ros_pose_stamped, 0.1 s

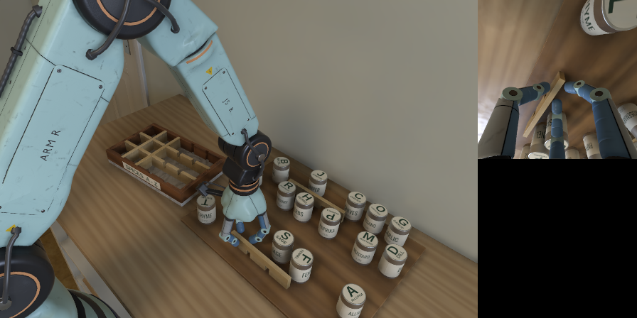R 400 -39 46, 1 0 -100, 100 -1 1, 28, tips 0 -22 146, 19 11 147, -19 10 147. Base. Camera 26 -410 678, 54 57 -62, 73 -69 1
pose: {position: {x: 0.3995, y: -0.0392, z: 0.0457}, orientation: {x: 0.709, y: 0.705, z: 0.002, w: 0.003}}
gripper: {position: 0.0275}
thumb: {thumb_x: 0.0000, thumb_y: -0.0218, thumb_z: 0.1464}
index: {index_x: 0.0187, index_y: 0.0110, index_z: 0.1469}
middle: {middle_x: -0.0191, middle_y: 0.0104, middle_z: 0.1468}
base: {forward: 0.0000, left: 0.0000, turn_left: 0.000}

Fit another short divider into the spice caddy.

pose: {position: {x: 0.3996, y: -0.0390, z: 0.0426}, orientation: {x: 0.709, y: 0.705, z: 0.002, w: 0.004}}
gripper: {position: 0.0276}
thumb: {thumb_x: 0.0000, thumb_y: -0.0215, thumb_z: 0.1462}
index: {index_x: 0.0185, index_y: 0.0109, index_z: 0.1468}
middle: {middle_x: -0.0198, middle_y: 0.0112, middle_z: 0.1468}
